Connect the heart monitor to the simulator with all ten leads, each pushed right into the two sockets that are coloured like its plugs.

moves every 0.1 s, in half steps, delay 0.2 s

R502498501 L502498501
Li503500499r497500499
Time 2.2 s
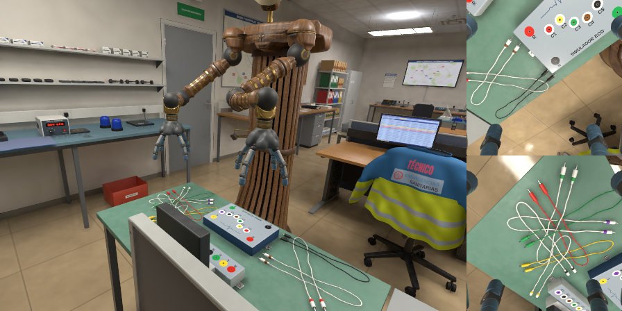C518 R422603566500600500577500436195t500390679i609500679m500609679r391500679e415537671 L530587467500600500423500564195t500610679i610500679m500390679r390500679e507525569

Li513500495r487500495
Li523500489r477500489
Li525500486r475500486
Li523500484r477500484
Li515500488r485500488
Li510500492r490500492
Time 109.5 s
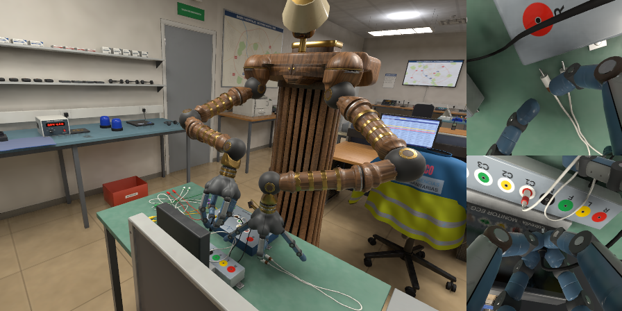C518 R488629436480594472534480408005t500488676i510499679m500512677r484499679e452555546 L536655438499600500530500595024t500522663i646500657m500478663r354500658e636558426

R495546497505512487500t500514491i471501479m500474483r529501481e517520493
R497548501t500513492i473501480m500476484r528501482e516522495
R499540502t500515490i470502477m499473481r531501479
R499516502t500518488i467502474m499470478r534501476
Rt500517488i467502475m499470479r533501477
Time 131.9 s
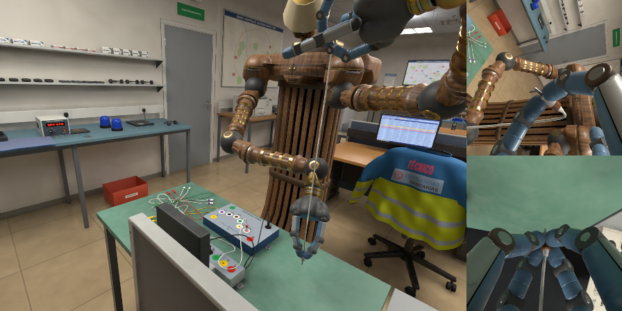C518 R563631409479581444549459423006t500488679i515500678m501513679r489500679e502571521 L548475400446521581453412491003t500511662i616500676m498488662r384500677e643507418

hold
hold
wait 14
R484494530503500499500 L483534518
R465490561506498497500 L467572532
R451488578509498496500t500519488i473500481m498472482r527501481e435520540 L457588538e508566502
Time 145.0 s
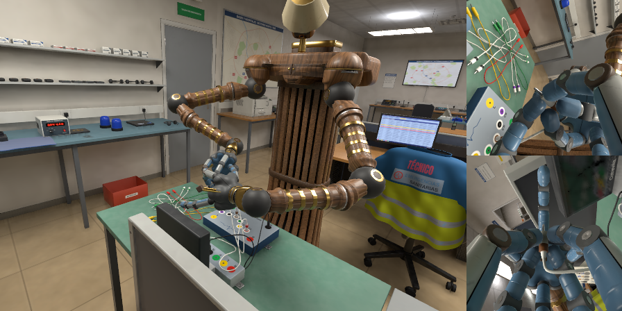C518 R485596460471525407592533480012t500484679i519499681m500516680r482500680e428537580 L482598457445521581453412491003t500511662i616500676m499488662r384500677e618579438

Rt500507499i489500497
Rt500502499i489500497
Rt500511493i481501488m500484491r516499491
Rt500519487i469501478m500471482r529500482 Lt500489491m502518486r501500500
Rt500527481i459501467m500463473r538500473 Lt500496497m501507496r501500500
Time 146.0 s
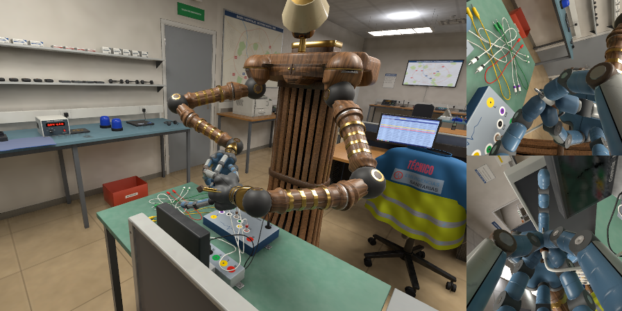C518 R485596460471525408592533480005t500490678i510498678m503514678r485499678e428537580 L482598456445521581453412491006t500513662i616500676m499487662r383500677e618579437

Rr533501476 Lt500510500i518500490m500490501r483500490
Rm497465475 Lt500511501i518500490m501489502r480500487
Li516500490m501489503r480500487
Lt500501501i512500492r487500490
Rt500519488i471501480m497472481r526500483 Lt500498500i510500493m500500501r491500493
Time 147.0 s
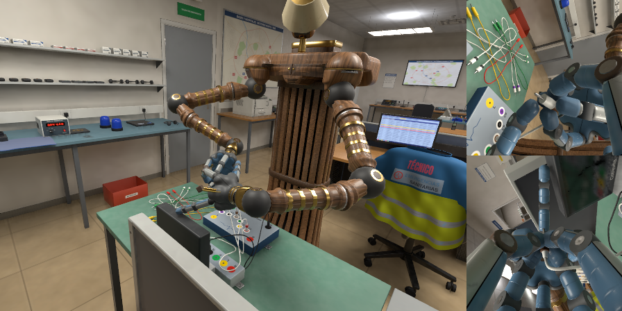C518 R486596460471524407592533480005t500490679i511499679m503515679r485500678e428537580 L482598457445521581453412491024t500522663i645500658m500478663r354500658e618579438

L519492478
R499500502501500498500 L524490468
R494506503505506491500 L529486459
R488512505509512484500 L530486457499502502500e505480487
R482518504512516477500 L524488468489502508500
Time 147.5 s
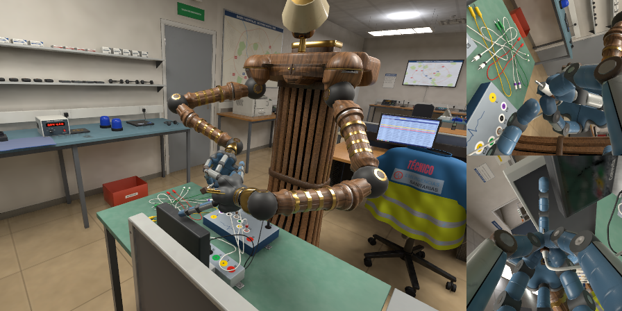C518 R485597460470527408593531479005t500490678i511499679m503515679r485500678e428537581 L487596449445521581453412491024t500522663i646500658m500478663r354500658e620578436

R478522504516518475500 L518490480479504514500
R476524507516518475500t500518488i472501480m496472481r525501483 L517492486474504518500
R474524506514520474500t500521486i469501477m497469478r528501480 L519492485473504520500
R472524505515520472500t500523484i466501474m497466475r531501478 L521494486471506520500
R473522504517518473500t500524484i464501473m497464474r533501477e498496504 L523494487471506520500e518490496
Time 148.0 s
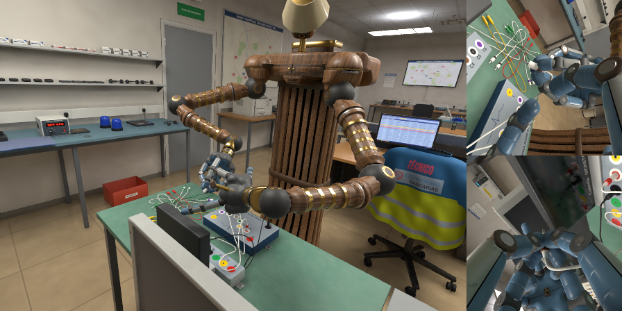C518 R478604461464546419593513466005t500490678i511499679m503515679r485500678e428540583 L492594442444528578465407508024t500522663i646500658m500478663r354500658e625575435

R473522504517518473500e497490501 L523492487471504520500
R473524504517520473500 L523492487471504520500
R473526504514520474500 L524494490471504520500
R471526503514518474500t500521486i467501476m496467477r529501480 L524494490471504520500
R471528503517518473500t500522484i466501474m496466475r531501478 L525494491472504519500
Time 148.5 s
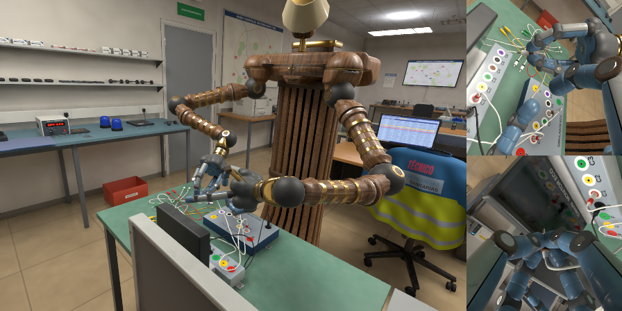C518 R471612462465566434586495450005t500490678i510499679m503515678r486500678e428541584 L498593438441538571485408536024t500522663i646500658m500478663r354500658e633575436

R471530503517520473500t500524484i464501473m496464474r532501477 L525494491472506519500
R475532500515520472500 L525496491471506520500e526504507
R475534500515518472500 L527496492471506520500e527504508
R478536499516518475500 L526496494473508517500e520500504
R480536498514518474500 L524494493470510513500
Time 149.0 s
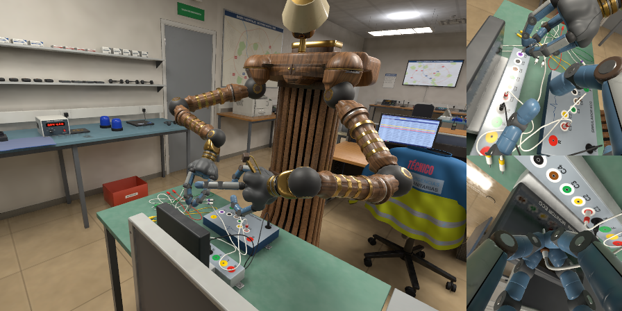C518 R464622462474583451573483434005t500491678i510499679m503515679r486500678e428543585 L505593434436545562504421561024t500522663i646500658m500478663r354500658e642577439

R480538498515518472500t500519487i471501479m496470480r525501483e508512486 L524494493468512512500
R480538498514518474500r526501483e510512482 L524494493468512512500
R485546499512516477500t500521485i467501476m496467476r529501480e512522482 L524496493470512513500
R491552500510512482500t500517489i474501482m496473482r523501485e515532485 L526496494470512513500
R495552502505506491500r523501486e513528489 L526494494468512512500
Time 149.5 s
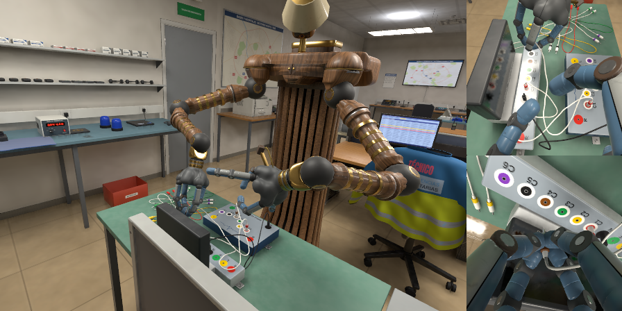C518 R459634462489593466556478420005t500490678i511499679m503515679r485500678e430547581 L512592431435553555521443580024t500522663i646500658m500478663r354500658e648576440

R498544504 L526494494468512512500
R501526503 L524496493469512511500
R501508503 L524494493469512511500
L526494494468512512500
L526496494470512513500
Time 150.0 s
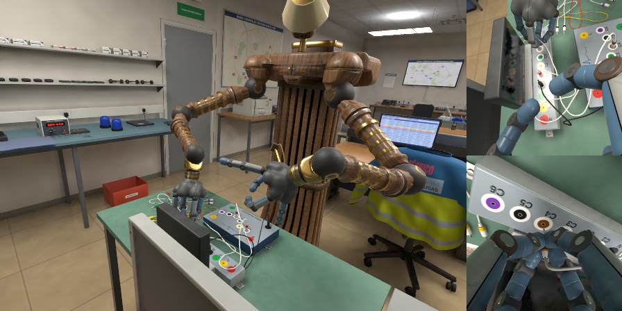C518 R459643461492595468553477418005t500490678i511499679m503515679r485500678e433552580 L519591428434560545536472589024t500522663i646500658m500478663r354500658e655576442

L524496493471514512500e520498509
Rr523502485 L524496493469514511500e520494504
L524496493468514508500
L523494495469516503500
L524494493469518503500
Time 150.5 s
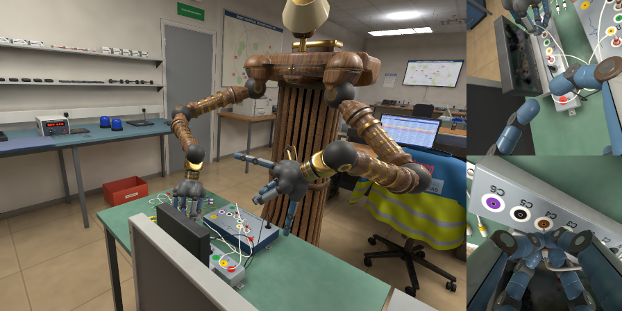C518 R459643462492595468553477418005t500490678i511499679m503515679r485500678e433552580 L526591425432565535548503587024t500522663i646500658m500478663r354500658e662576446

L526494494469518503500
L524496493469516503500
L524494493469516503500
L524496493469516503500
L523496495470518502500e520486502
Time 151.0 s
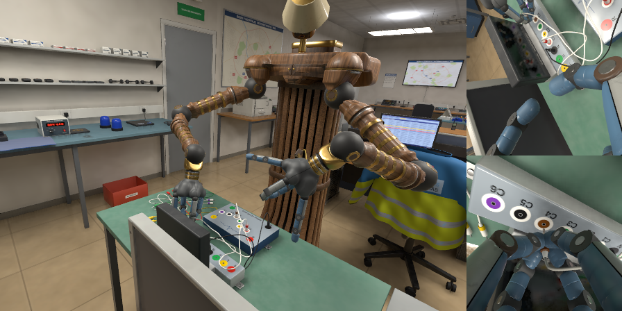C518 R459643462492594468553477418005t500490678i511499679m503515679r485500678e433552580 L533590422435572525561530573024t500522663i646500658m500478663r354500658e668574447

L523496495471518503500e521486503
L524494493469516503500
L527494492469516503500
L526494494469518503500
L526496494470518502500
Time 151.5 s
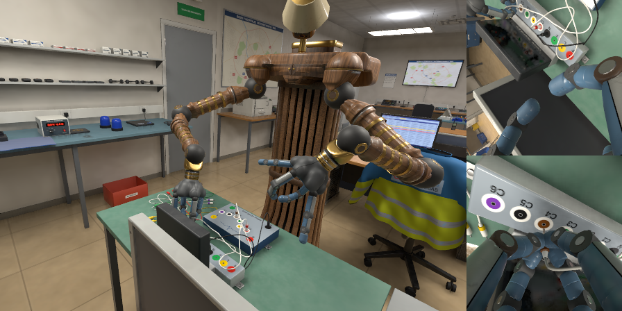C518 R459643462492594468553477418005t500490678i511499679m503515679r485500678e433552580 L539590419436575514570551550024t500522663i646500658m500478663r354500658e675572449

L523496495471518498500
L524496493471518495500
L523496495471520495500
L524498493472520494500
L524498493472520494500e518474496
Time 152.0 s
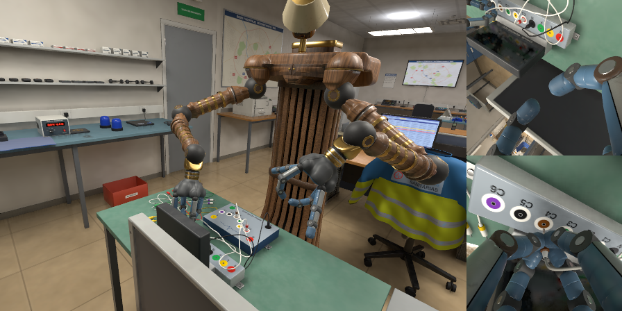C518 R459643462492594468553477418005t500490678i511499679m503515679r485500678e433552580 L546589416438578503577560521024t500522663i646500658m500478663r354500658e680569452

L523500495472520494500
L523502495472520494500
Rr523502486 L524504493470520493500
L523508495470520493500
L521512495472518494500
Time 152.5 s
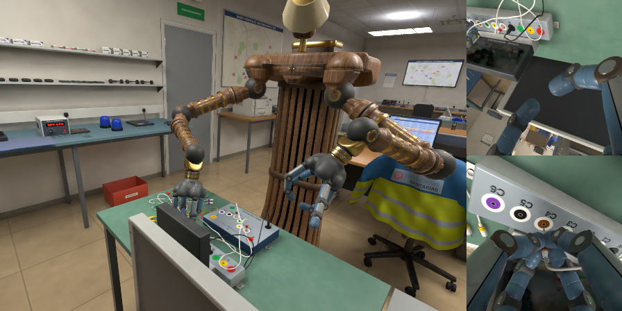C518 R459643462492594468553477418005t500490678i511499679m503515679r485500678e433552580 L553590413442581493582557488024t500522663i646500658m500478663r354500658e687564454

L518514496472518494500
L515518497472520494500
L512522499473518495500
L508530502481512497500
L505536503490506497500
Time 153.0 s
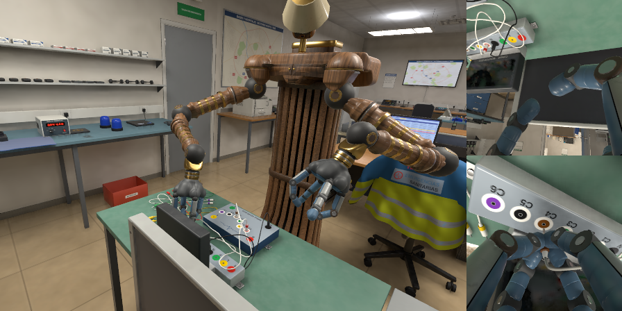C518 R459643462492594468553477418005t500490678i511499679m503515679r485500678e433552580 L558595410445581481580545460024t500522663i646500658m500478663r354500658e692564459

L502524501495502497500
hold
L501498503500500500500
hold
hold
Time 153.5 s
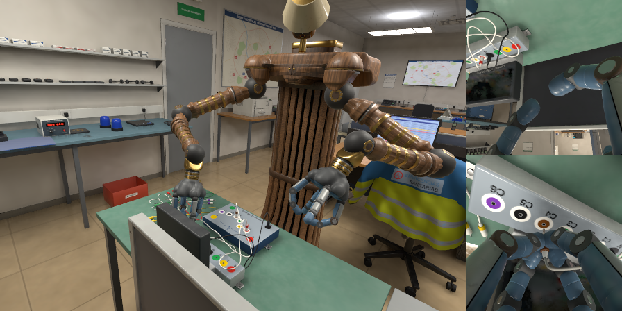C518 R459643461492595468553477418005t500490678i511499679m503515679r485500678e433552580 L558601410445581479579542455024t500522663i646500658m500478663r354500658e693566461

L500498504t500501501
Rm497472482 Lt500511508i495500504m500489508r505500504
Lt500535518i484500512m500468516r516500512
Lt500562519i472500518m500433519r527500517
Lt500568510i470500517m500430510r530500516
L501498503t500550500i478500511m500441500
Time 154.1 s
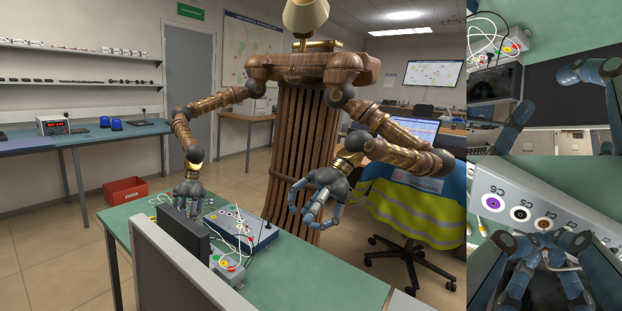C518 R459643462492594468553477418005t500490678i511499679m503515679r485500678e433552580 L558601410445581479579542455085t500554680i632500668m500449679r368500668e693566461

Lt500530495r512500505
Rt500516489
Ri475502482
Lt500503499i499500500m500499499
hold
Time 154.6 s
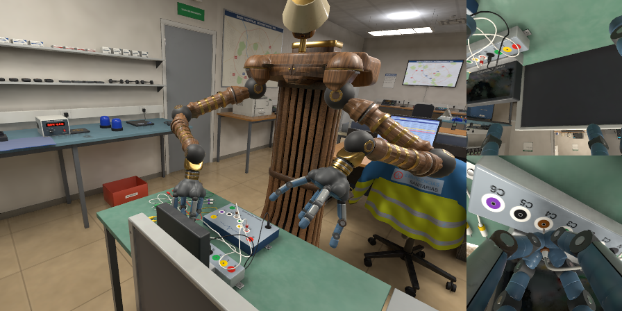C518 R459643462491594468553477418005t500490678i511499679m503515679r485500678e433552580 L559601410445581479579542455195t500609679i611500679m500391679r390500679e693566461

R500500504 Lt500494500i497500500m500503500r503500500
R497502505500500496500 Lt500487500i492500500m500508500r508500500
R497506505499498493500i474501483 Lt500488500i488500500m500512500r512500500
R498508504500498496500m496472481 Lt500491500i489500500m500511500r511500500
R500508504t500517489 Lt500494500i489500500m500510500r511500500
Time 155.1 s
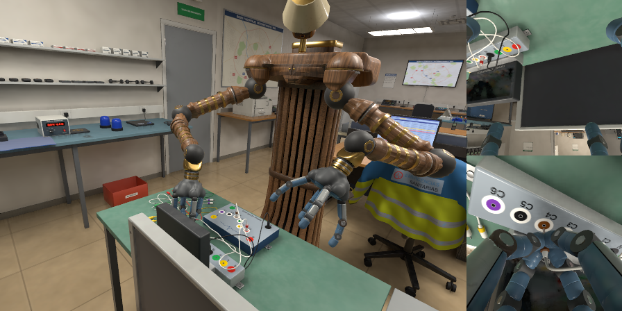C518 R458644462494595468552476418005t500490678i511499679m503515679r485500678e433553581 L559601410445581479579542455181t500599679i602500679m500398679r398500679e693566461

R501508503i473501482 Lt500495500i489500500m500511500r511500500
R499508502 Lt500496500i489500500m500511500r511500500
R499510502 Lt500495500i489500500m500511500r511500500
R500514504t500518489i472501481m497471480r524502485 Lt500493500i489500500m500511500r511500500
R500516504t500520487i469501478m497467477r527502482 Lt500492500i489500500m500511500r511500500
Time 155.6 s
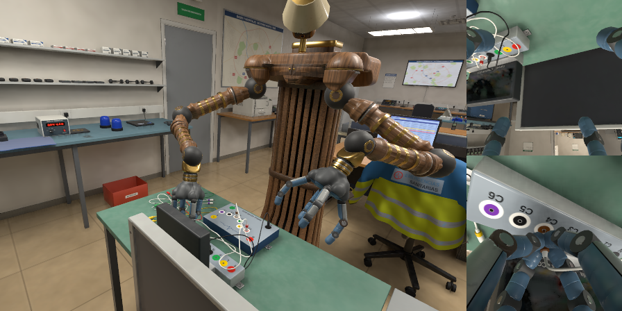C518 R458646462495595469553476418005t500490678i511499679m503515679r485500678e433554581 L559601410445581479579542455156t500591679i585500679m500415679r415500679e693566461

R499518502t500523485i466501475m497465474r530502479 Lt500491500i489500500m500511500r511500500
R501520503t500524484i464501473m497463473r532502478 Lt500491500i489500500m500511500r511500500
R500522504t500523484m497463472 Lt500491500i488500500m500511500r512500500
R499516502 Lt500491500i488500500m500512500r512500500
Rm497465475r533500476 Lt500491500i488500500m500512500r512500500
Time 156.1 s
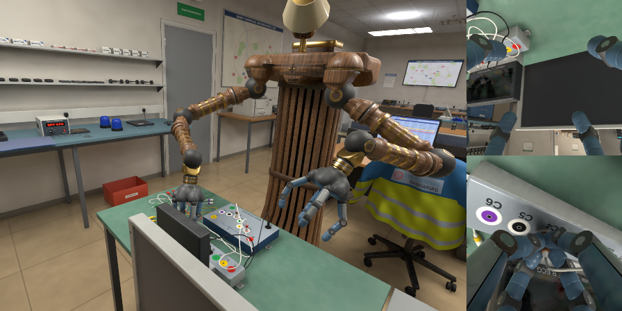C518 R458649462495595468553476419004t500491678i510500679m503515678r485500678e434556582 L559601410445581479579542455127t500578679i569500679m500431679r431500679e693566461

Lt500490500i488500500m500512500r512500500
Lt500489500i487500500m500513500r513500500
Lt500488500i487500500m500513500r513500500
Lt500488500i487500500m500513500r513500500
Lt500487500i487500500m500513500r513500500
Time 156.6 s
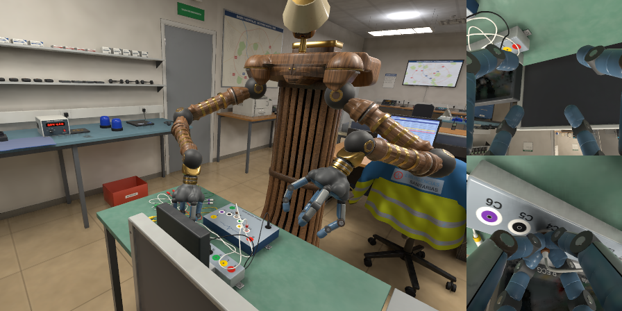C518 R458649462495595468553476419004t500491678i510500679m503515679r486500678e434556581 L559601410445581479579542455093t500562679i551500679m500449679r449500679e692566461

Lt500487500i487500500m500513500r513500500
Lt500487499i487500499m500514499r513500499
Lt500487499i492500499m500508499r506500499
Lt500487500i494500500m500506500r506500500
Lt500489500i496500500m500504500r504500500
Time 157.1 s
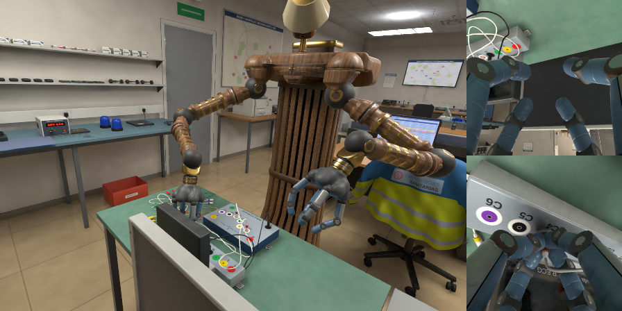C518 R458649462495595468553476419004t500491678i510500679m503515679r486500678e434556581 L559601410445581479579542455055t500542679i533500679m500467679r467500679e692566461

Lt500499500i497500499m500504499r503500499
Lt500492496i484500493m500516493r516500493
Rt500520487i469500478m497469479r529500480 Lt500496500i499500500m500501500r501500500
R501514503t500508495i486500492m499486493r513500493 Lt500493498i492500497m500508497r508500497
R501512503t500499500i501500500m500500501r500500501 Lt500488495i486500492m500514492r514500492
